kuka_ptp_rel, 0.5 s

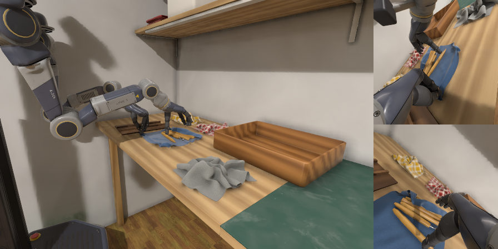R joints -36 25 36 87 0 -61 -19, 586 -95 816, 18 5 -98, 95 26 18, 96, tips 15 -9 124, 21 103 125, 4 103 125, -13 104 121, -28 102 103. L joints -8 7 -18 102 3 -68 -1, 451 17 785, 5 -2 -100, -88 47 -5, 0, tips 13 -48 122, 22 -48 125, 3 -46 124, -13 -47 122, -28 -49 109. Torso joints 554. Base. Camera 226 -893 1070, 44 86 -27, 89 -46 1

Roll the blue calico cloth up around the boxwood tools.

R: PTP_REL {A1 -1.43, A2 -3.41, A3 -0.14, A4 -0.67, A5 1.51, A6 6.78, A7 0.75}
R: GRIP(95.5)
R: SET_thumb({thumb_x 0.1, thumb_y -2.1, thumb_z -1.2})
R: SET_index({index_x 0.1, index_y 2.2, index_z -0.5})
R: SET_middle({middle_x 0.0, middle_y 1.8, middle_z 0.0})
R: SET_ring({ring_x 0.0, ring_y 1.8, ring_z 0.1})
R: SET_little({little_x -0.1, little_y 2.1, little_z -1.5})
